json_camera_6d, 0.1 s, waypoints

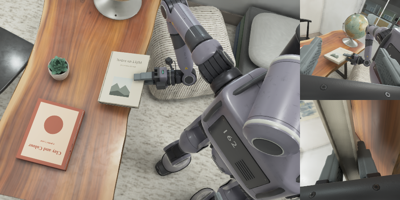R -51 -84 1427, -99 6 9, 11 41 91, 27. L 120 260 861, -36 -86 36, 93 -34 11, 94. Camera 2142, 15 -37 -92
{"right": {"position": [-0.051, -0.084, 1.427], "rotation": [-0.013, -0.912, 0.411, 0.105, 0.408, 0.907], "gripper": 0.027}, "left": {"position": [0.120, 0.260, 0.861], "rotation": [-0.025, -0.377, -0.926, 0.933, -0.341, 0.114], "gripper": 0.094}}

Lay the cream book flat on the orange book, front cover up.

{"right": {"position": [-0.109, -0.048, 1.393], "rotation": [-0.013, -0.908, 0.419, 0.114, 0.415, 0.903], "gripper": 0.000}, "left": {"position": [0.121, 0.260, 0.861], "rotation": [-0.025, -0.377, -0.926, 0.933, -0.341, 0.114], "gripper": 0.094}}
